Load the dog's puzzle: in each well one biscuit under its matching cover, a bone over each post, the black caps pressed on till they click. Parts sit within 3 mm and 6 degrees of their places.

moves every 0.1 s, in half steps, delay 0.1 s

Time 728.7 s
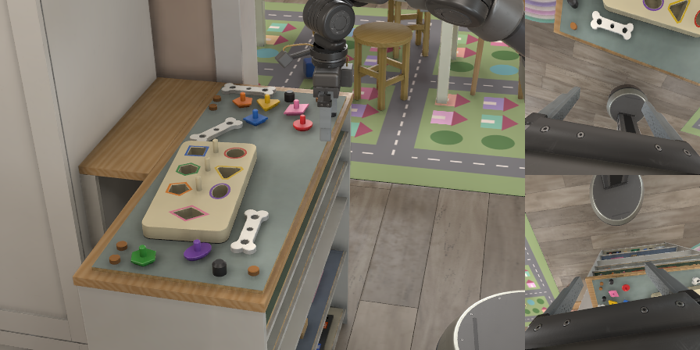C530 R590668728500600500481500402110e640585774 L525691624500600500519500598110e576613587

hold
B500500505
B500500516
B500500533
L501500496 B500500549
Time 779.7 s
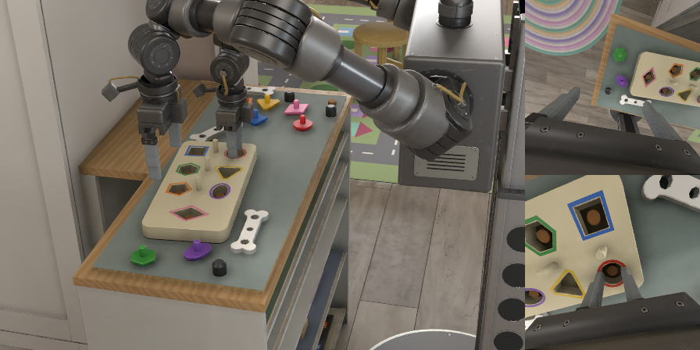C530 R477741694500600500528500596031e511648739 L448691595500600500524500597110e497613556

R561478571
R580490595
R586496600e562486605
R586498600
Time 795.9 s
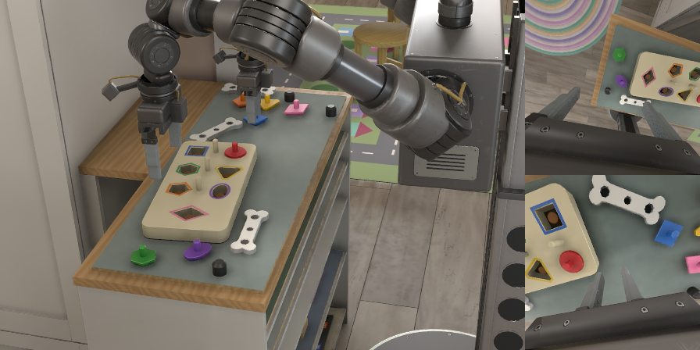C530 R491730716499600500526500596031e525638761 L448690596500600500525500597110e497613556

R566510606500498498500
R565514607
R564516603500496500500
R564520603
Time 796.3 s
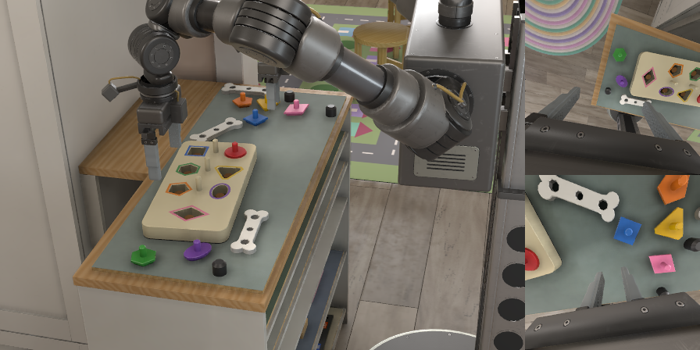C530 R503732736500600499525501597031e540640779 L448691595500600500524500597110e497613556

R561522599e592522566
R552522585502498500500
R539520563
R522514536
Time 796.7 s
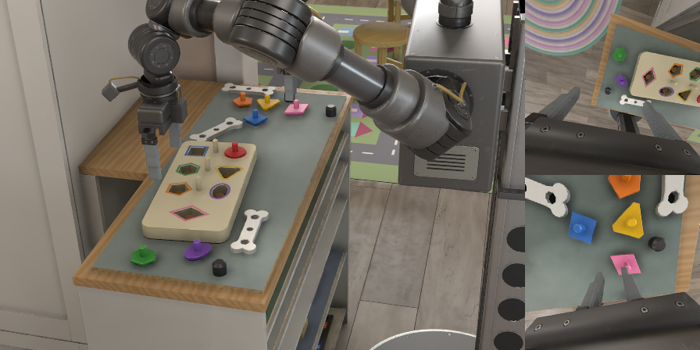C530 R514736754499600499523501597031e558645792 L449691595500600500524500597110e497613556

hold
hold
hold
hold
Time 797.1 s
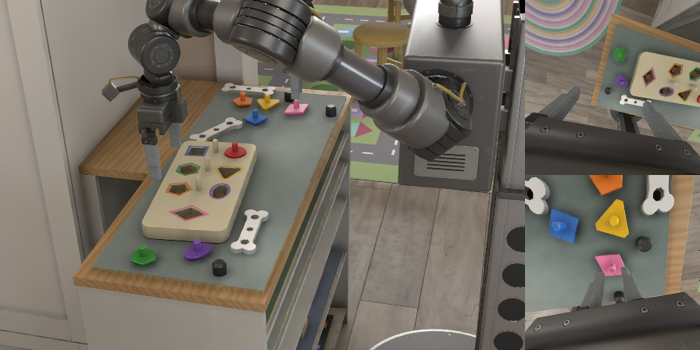C530 R517738759500600500523500597031e562647794 L448691595500600500524500597110e497613556

R500524500
R500544500
R500548500
R500532500
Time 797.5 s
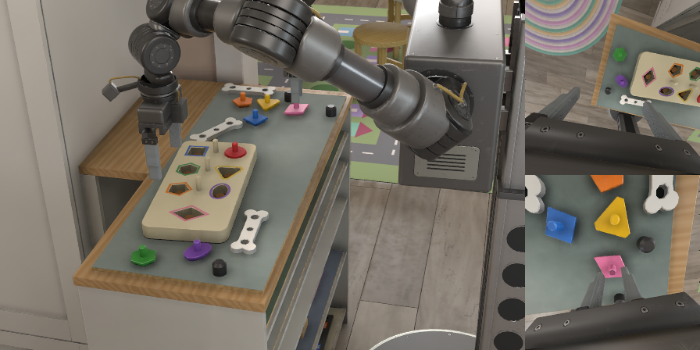C530 R517742759500600500523500597031e560649794 L449690595500600500524500597110e497613556

R500516498500500500500
hold
hold
hold
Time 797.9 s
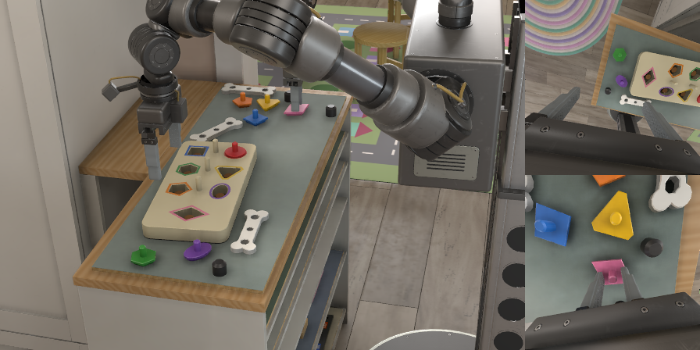C530 R517746759500600500523500597031e559652794 L449691595500600500524500597110e497613556

R500500502500500500476
hold
hold
hold
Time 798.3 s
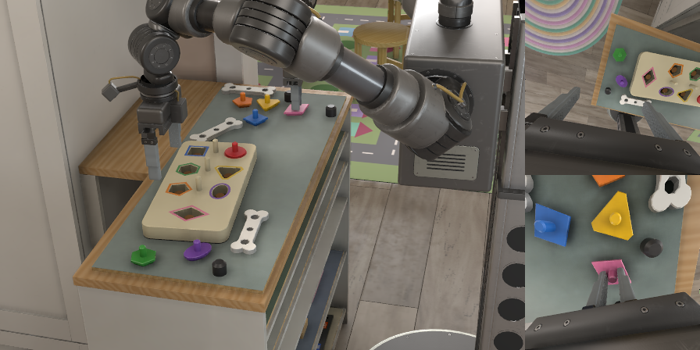C530 R517746759500600500523500597014e559652794 L449691595500600500524500597110e497613556

hold
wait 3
R502478500
R500458498500502500500
R492450493500516500500
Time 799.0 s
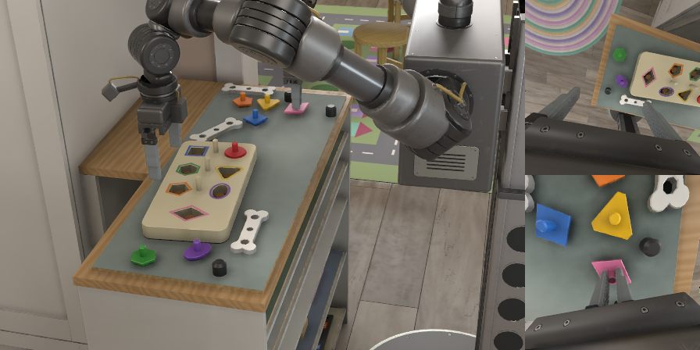C530 R517744759500600500523500597013e559651794 L448691595500600500524500597110e497613556

R488458490500532500500
R480466486500542500500e484474485
R476472485500546500500
R474474483500544500500
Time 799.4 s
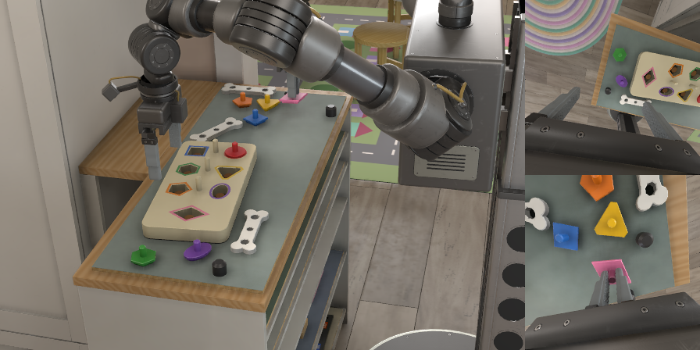C530 R514736757500600500542500591013e559647793 L449691595500600500524500597110e497613556

R475476481500544500500
R473478479500544500500
R473480479500544500500
R471482480500544500500
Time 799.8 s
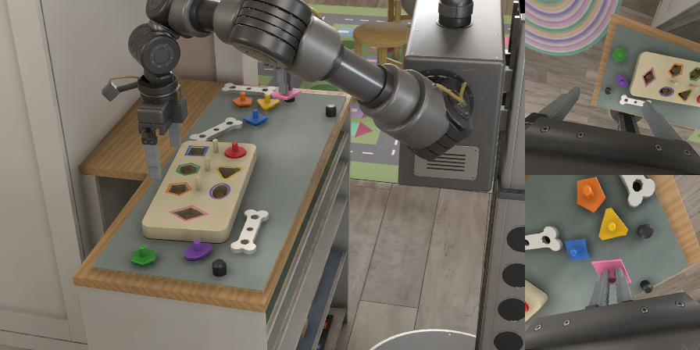C530 R509731753500600500567500574013e555643790 L449691595500600500524500597110e497613556

R471482478500544500500e472484477
R471484478500544500500e473470471
R471484478500544500500e473468469
R469486478500544500500e474478473
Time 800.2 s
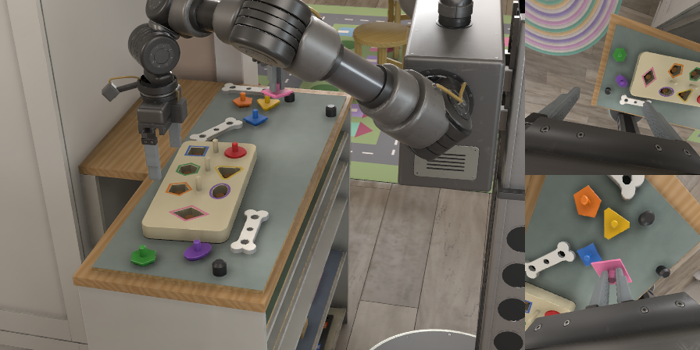C530 R503728749500600500586500551013e550640785 L448691595500600500524500597110e497613556

R471488478500544500500e474490477
R469490478500544500500e474494477
R469490478500544500500
R468490476500544500500
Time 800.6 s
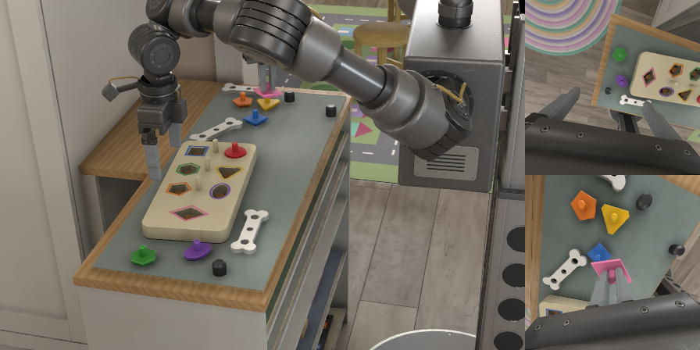C530 R497726745500600500597500524013e544637780 L448691595500600500524500597110e497613556

R468492476500544500500
R468494476500542500500
R469498478500542500500
R473502481500536502500
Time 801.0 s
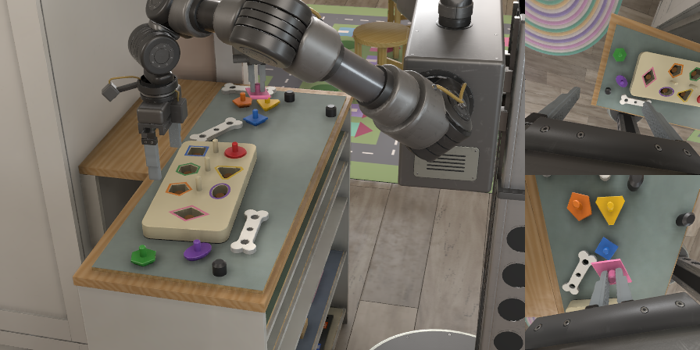C530 R491724740501600500600499495013e539637776 L448691595500600500524500597110e497613556

R480504486500528502500
R490502492500516502500
hold
R500500500500502500500
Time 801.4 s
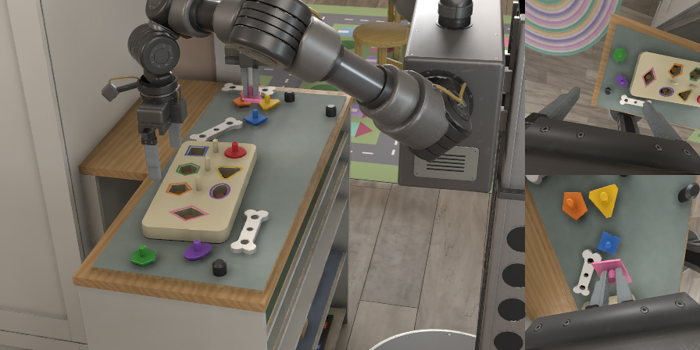C530 R488725738500600500598500478013e535638773 L448691595500600500524500597110e497613556

hold
hold
B500500503
B500500511
B500500523
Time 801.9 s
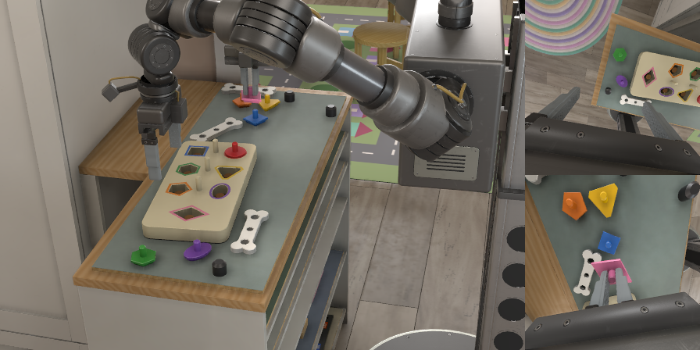C530 R487725738500600500598500478013e535638772 L449691595500600500524500597110e497613556

L501500496 B500500535
R499498494 B500500547
B500500557
B500500565
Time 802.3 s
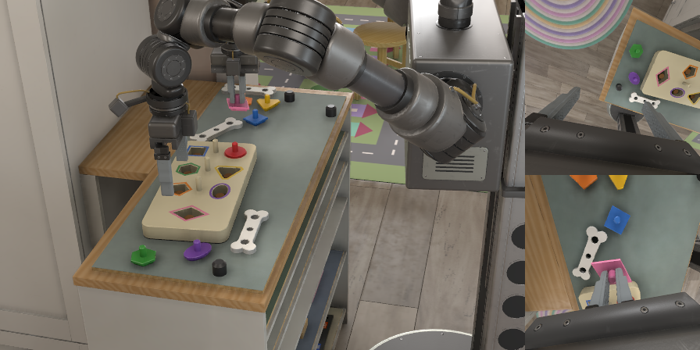C530 R478725725500600500599500489013e524638766 L455691579500600500514500599110e506613547

R500500498 L502500498 B500500573
B500500578
B500500581
B500500583
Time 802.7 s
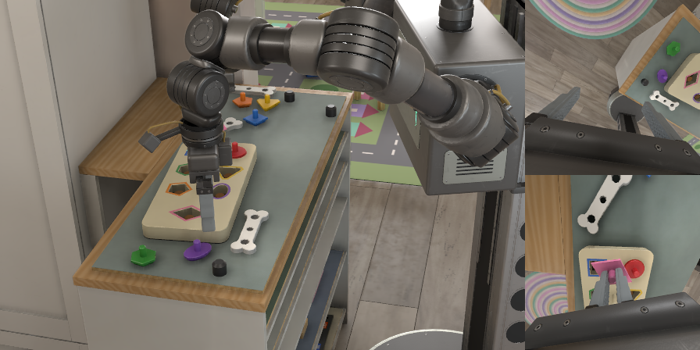C530 R463725697500600500600500510013e500638748 L471691550500600500493500600110e527613530

L502498500 B500500582
B500500580
B500500577
B500500570
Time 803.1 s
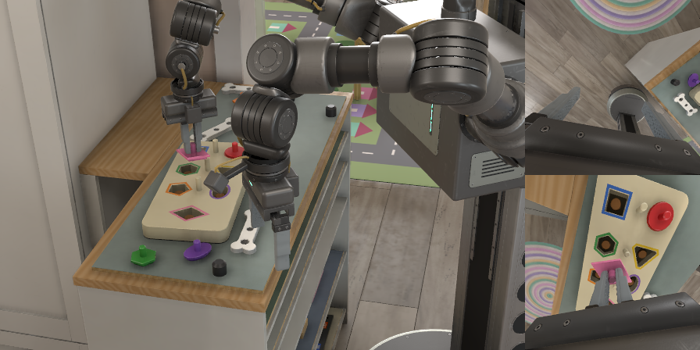C530 R454725664500600500595500532013e478638722 L496691522500600500470500595110e555613516

B500500562
L498500502 B500500553
B500500543
R499500504 L498500502 B500500531
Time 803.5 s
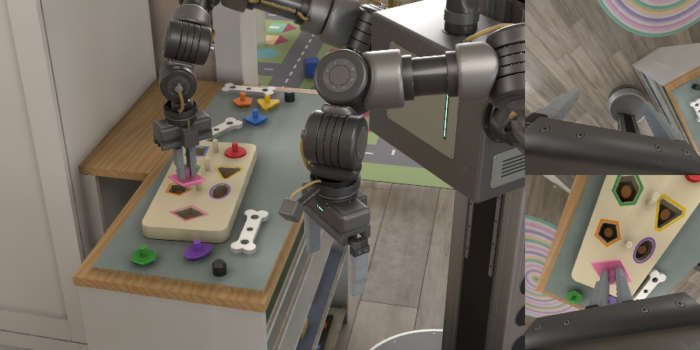C530 R453725639500600500588500548013e466638699 L518691506500600500454500589110e579613510

R499500504 B500500519
L497498503
R499500504 L497498505
hold
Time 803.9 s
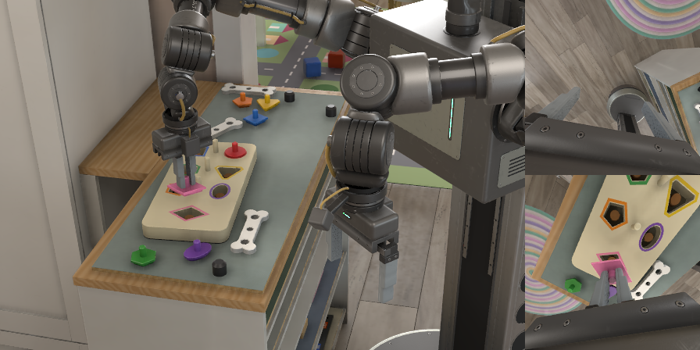C530 R453725633500600500585500552013e463638690 L525691503500600500450500587110e587613509

hold
hold
R502536491500506500500e495512487
R501568487500510500500
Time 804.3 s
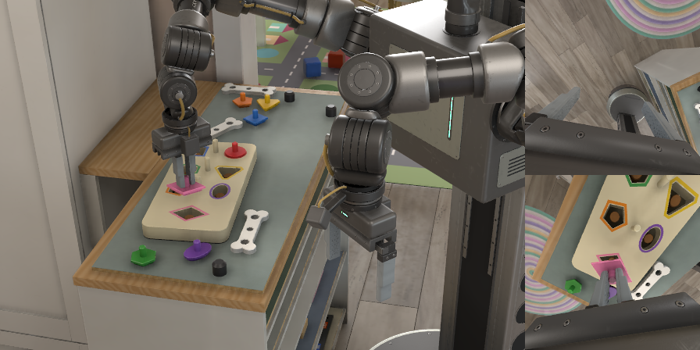C530 R453725633500600500586500552013e463638691 L524691503500600500450500587110e587613509

R502572489
R499548494
R500526500
R502516502
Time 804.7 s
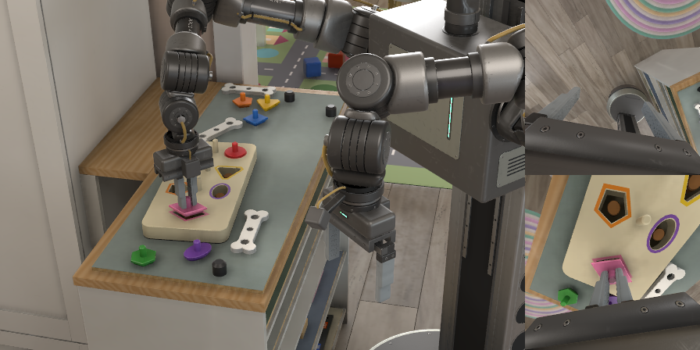C530 R453737631500600500588500548013e461644687 L524691503500600500450500587110e587613509

R502512502
R500512500
hold
hold
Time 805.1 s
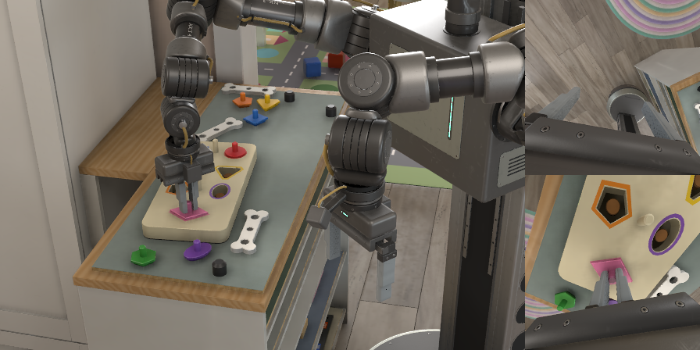C530 R453740631500600500588500548013e460646687 L524691503500600500450500587110e587613509

hold
R500500500500500500518
hold
hold
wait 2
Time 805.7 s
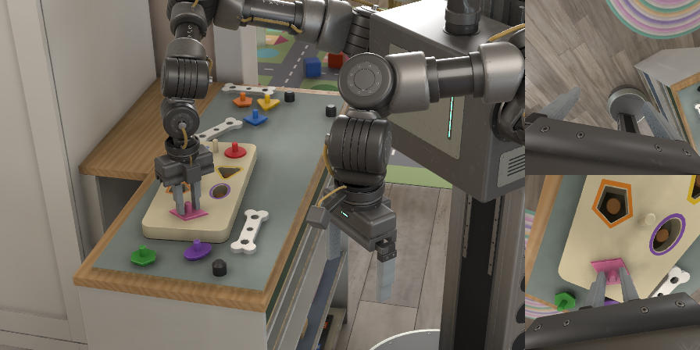C530 R453740631500600500588500548031e460647687 L524691503500600500450500587110e587613509

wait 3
R500470500
R503446493
R509446459500496500500
R519472418500492500500e512480426
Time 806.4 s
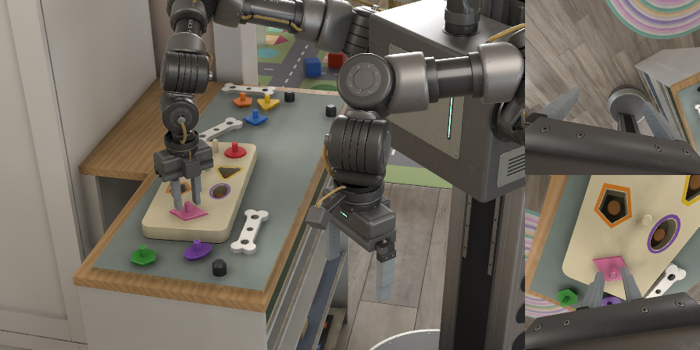C530 R453735631500600500588500548031e461644688 L524691503500600500450500587110e587613509

R521500391500490500500e514496395
R520518387500490500500e517508390
R517530410500492500500
R512532436500494500500
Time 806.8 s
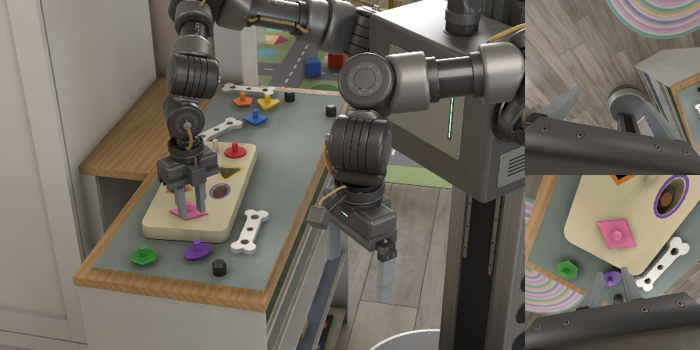C530 R457733613500600500585500553031e464642671 L524691503500600500450500587110e587613509

R507522468
R504510489498498500500
hold
R500500502
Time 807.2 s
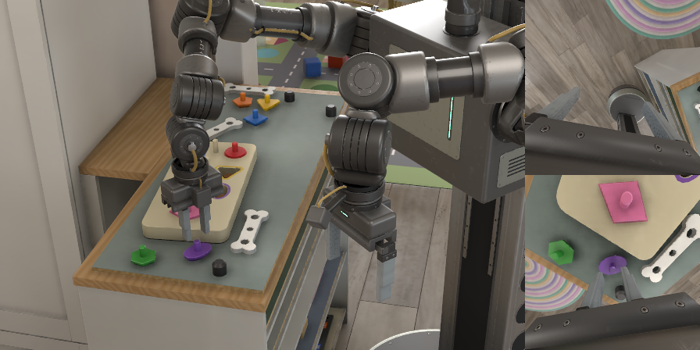C530 R458738605500600500583500555031e465645662 L524690503500600500450500587110e587613509

hold
R498512500
R498534500
R498548500
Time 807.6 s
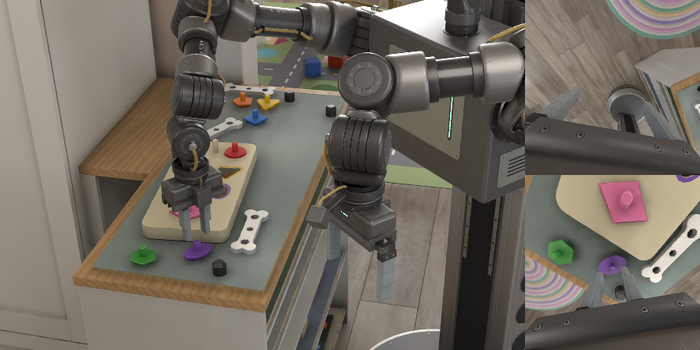C530 R458738605500600499583500556031e465646662 L524690503500600500450500587110e587613509

R498542500
R500524500
hold
hold
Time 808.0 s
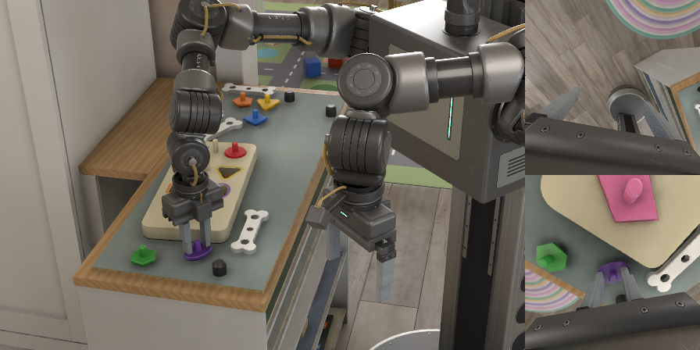C530 R458746605500600500583500556031e464651661 L524691503500600500450500587110e587613509

hold
hold
R500500500502500500476
R500500500
R500500500500500500500
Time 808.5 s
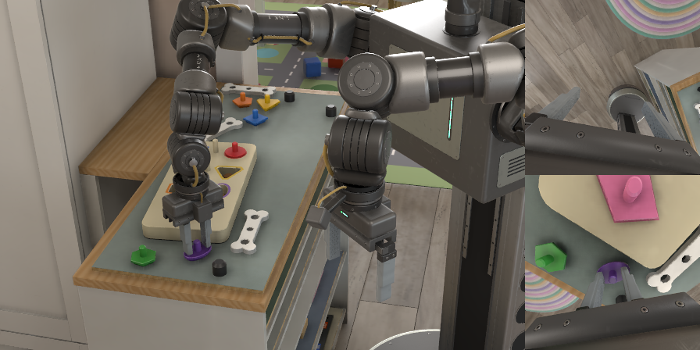C530 R458746605500600500583500556031e464651661 L524691503500600500450500587110e587613509

hold
hold
hold
hold
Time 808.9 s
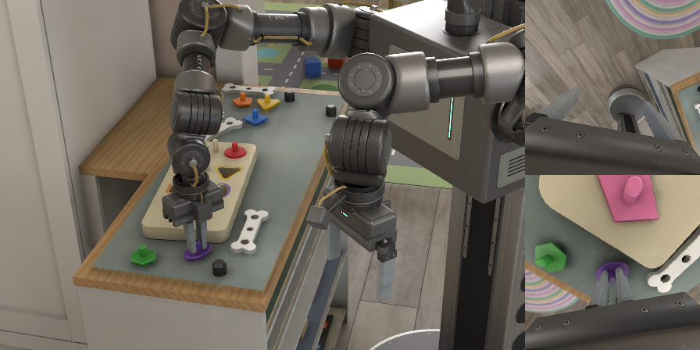C530 R458746605500600500583500556013e464651661 L524690503500600500450500587110e587613509

hold
R500478500
R500452502500498500500
R502416508500486500500
R507394521500472500500e517420529
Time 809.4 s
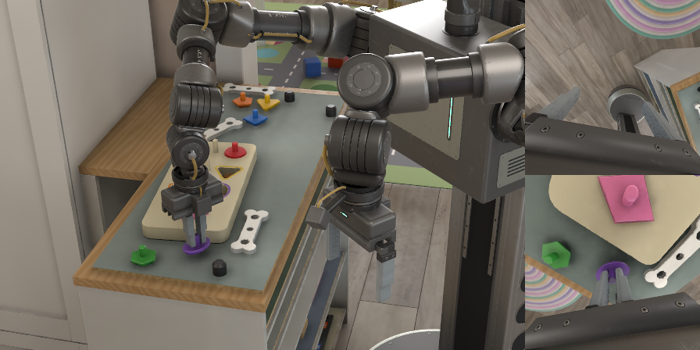C530 R458740605500600500583500556013e464649662 L524691503500600500450500587110e587613509

R512390544500464500500
R518402572500462500500
R522432598502462500500
R525458613502462500500
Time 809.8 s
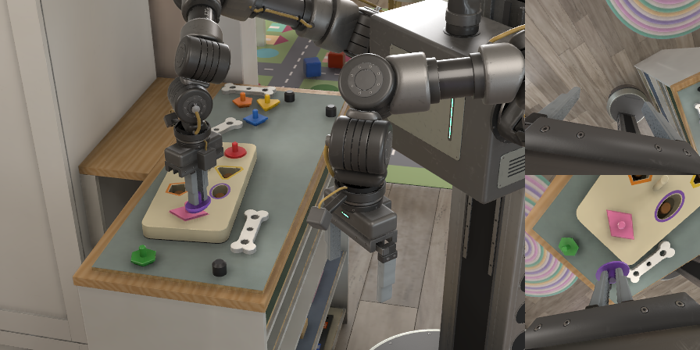C530 R461721615499600500567501574013e466634671 L524691503500600500450500587110e587613509

R527486623502464498500
R530506625502462498500e500496621
R529532621502462498500
R526554607500464500500
